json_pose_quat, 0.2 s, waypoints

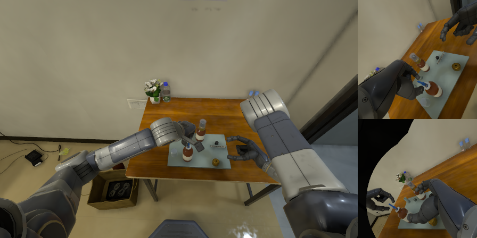R 428 -204 173, 17 95 -26, 98 -18 0, 68, tips 15 5 124, 24 88 126, 6 89 125, -10 40 66, -21 39 60. L 459 -27 171, 6 -5 -100, -86 50 -8, 10, tips 15 -29 124, 16 -66 126, 6 -42 67, -10 -42 59, -22 -41 54. Base. Camera 113 2 692, 67 2 -74, 3 -100 0
{"right": {"position": [0.428, -0.204, 0.173], "rotation": [0.389, -0.608, -0.508, -0.469], "gripper": 0.068, "thumb": [0.015, 0.005, 0.124], "index": [0.024, 0.088, 0.126], "middle": [0.006, 0.089, 0.125], "ring": [-0.010, 0.040, 0.066], "little": [-0.021, 0.039, 0.060]}, "left": {"position": [0.459, -0.027, 0.171], "rotation": [0.013, -0.501, 0.865, -0.036], "gripper": 0.010, "thumb": [0.015, -0.029, 0.124], "index": [0.016, -0.066, 0.126], "middle": [0.006, -0.042, 0.067], "ring": [-0.010, -0.042, 0.059], "little": [-0.022, -0.041, 0.054]}, "base": [0.000, 0.000, 0.000]}

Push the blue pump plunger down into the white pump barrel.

{"right": {"gripper": 0.069, "little": [-0.021, 0.038, 0.060]}, "left": {"gripper": 0.012, "thumb": [0.015, -0.028, 0.124], "index": [0.016, -0.067, 0.125], "middle": [0.006, -0.043, 0.071], "ring": [-0.010, -0.041, 0.063], "little": [-0.021, -0.039, 0.056]}}
